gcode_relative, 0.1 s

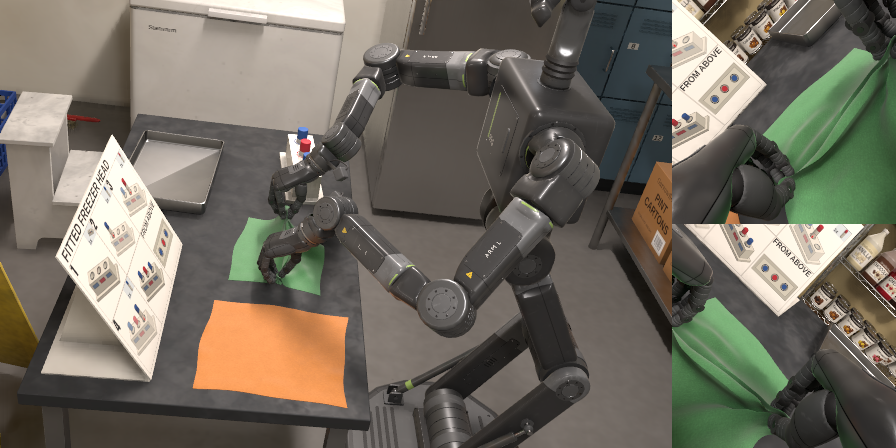R 498 -95 50, 8 1 -100, 98 18 8, 1, tips 15 30 124, 20 45 124, 4 47 125, -12 47 122, -28 49 110. L 496 92 17, -2 0 -100, -96 26 2, 1, tips 16 -44 121, 21 -59 125, 4 -60 124, -13 -56 122, -28 -57 109. Base. Camera 566 1407 1033, -11 -83 -55, -99 4 14

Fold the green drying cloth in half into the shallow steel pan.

T1 G91 G1 X0.0 Y0.0 Z0.0 A0.0 B0.0 C0.0 S0.0
T2 G91 G1 X0.0 Y0.0 Z0.0 A0.0 B0.0 C0.0 S3.4
T2 M100 (thumb) -0.3 1.0 0.5
T2 M100 (little) 0.9 0.9 0.0
